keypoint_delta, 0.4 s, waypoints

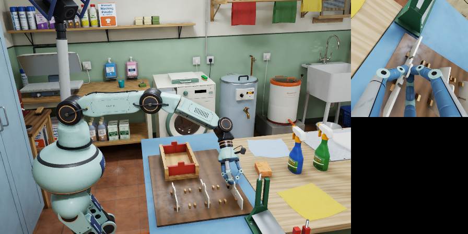R 226 714 1051, 9 76 -64, -99 -1 -16, 1, tips 0 -10 146, 6 5 144, -5 5 145. Base. Camera 787, -1 36 93, 100 3 0

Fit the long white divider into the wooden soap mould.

R500496500526500504474499496t500527483i474483476m526482475
